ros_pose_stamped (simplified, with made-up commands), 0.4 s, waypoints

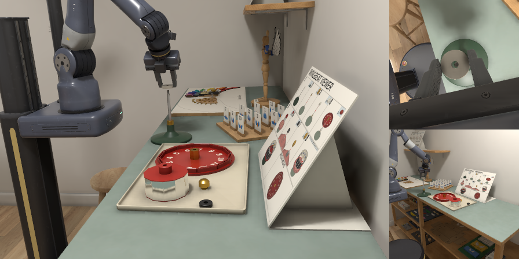R 384 -4 203, 2 50 -87, 100 -6 0, 40. Base. Camera 627 -1249 398, -12 95 -28, 99 11 -5
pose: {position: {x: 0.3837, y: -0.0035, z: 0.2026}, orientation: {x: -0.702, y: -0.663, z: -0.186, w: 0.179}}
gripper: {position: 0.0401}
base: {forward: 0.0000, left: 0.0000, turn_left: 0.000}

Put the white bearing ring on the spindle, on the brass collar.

pose: {position: {x: 0.3839, y: -0.0055, z: 0.1926}, orientation: {x: -0.702, y: -0.664, z: -0.186, w: 0.177}}
gripper: {position: 0.0306}
base: {forward: 0.0004, left: 0.0006, turn_left: 0.000}
